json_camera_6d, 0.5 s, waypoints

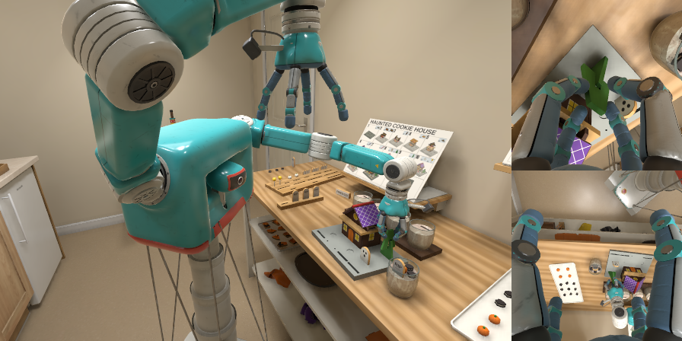R 78 -99 466, 5 94 33, 35 -33 88, 126, tips 0 -73 123, 72 0 123, 0 72 123, -72 0 123. L 426 198 843, 3 94 33, 29 30 -91, 36, tips 0 24 123, 20 0 125, 0 -25 123, -19 0 126. Base. Camera 598, -5 -94 -33
{"right": {"position": [0.078, -0.099, 0.466], "rotation": [-0.934, -0.076, 0.349, 0.354, -0.328, 0.876], "gripper": 0.126, "thumb": [0.000, -0.073, 0.123], "index": [0.072, 0.000, 0.123], "middle": [0.000, 0.072, 0.123], "ring": [-0.072, 0.000, 0.123]}, "left": {"position": [0.426, 0.198, 0.843], "rotation": [0.956, -0.121, 0.268, 0.293, 0.304, -0.906], "gripper": 0.036, "thumb": [0.000, 0.024, 0.123], "index": [0.020, 0.000, 0.125], "middle": [0.000, -0.025, 0.123], "ring": [-0.019, 0.000, 0.126]}, "base": [0.000, 0.000, 0.000]}

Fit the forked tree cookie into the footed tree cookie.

{"right": {"position": [0.078, -0.099, 0.467], "rotation": [-0.934, -0.077, 0.349, 0.354, -0.328, 0.876], "gripper": 0.126, "thumb": [0.000, -0.073, 0.123], "index": [0.072, 0.000, 0.123], "middle": [0.000, 0.072, 0.123], "ring": [-0.072, 0.000, 0.123]}, "left": {"position": [0.426, 0.191, 0.841], "rotation": [0.956, -0.120, 0.269, 0.293, 0.305, -0.906], "gripper": 0.036, "thumb": [0.000, 0.024, 0.123], "index": [0.015, 0.000, 0.123], "middle": [0.000, -0.024, 0.124], "ring": [-0.014, 0.000, 0.124]}, "base": [0.000, 0.000, 0.000]}
